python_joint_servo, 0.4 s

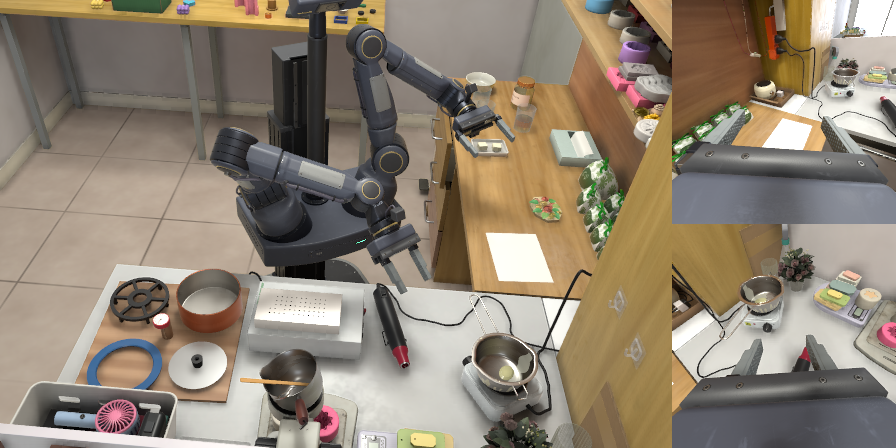R joints 8 34 49 103 80 -46 79, 582 -32 201, 81 15 -57, 19 -98 0, 62. L joints 64 -33 -17 135 73 68 50, 269 403 268, 97 3 -23, -1 -98 -18, 110. Torso joints 361. Base. Camera 1347 -624 1165, -68 35 -65, 43 90 3
right.servo_j([0.140, 0.588, 0.859, 1.804, 1.405, -0.809, 1.376])
right.gripper.move(0.062)
left.servo_j([1.115, -0.582, -0.300, 2.353, 1.268, 1.192, 0.868])
left.gripper.move(0.110)
torso.move(0.361)
base.move(0.000, 0.000, 0.000)

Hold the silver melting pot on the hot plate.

right.servo_j([-0.229, 0.897, 0.729, 1.414, 1.367, -1.155, 1.510])
left.servo_j([1.115, -0.581, -0.300, 2.353, 1.268, 1.193, 0.868])
